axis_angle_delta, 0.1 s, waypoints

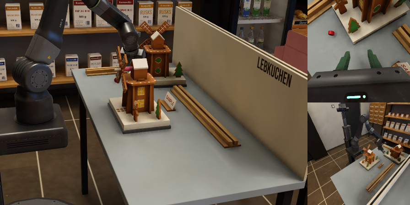R 533 204 123, 27 42 -87, 84 -54 0, 48. Base. Camera -9 -1570 775, 31 86 -40, 95 -32 4

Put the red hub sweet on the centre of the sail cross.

position: 0.0 0.0 -4.4; rotation: 0.21 0.15 -0.96 1.1
base: 0.0 0.0 0.0
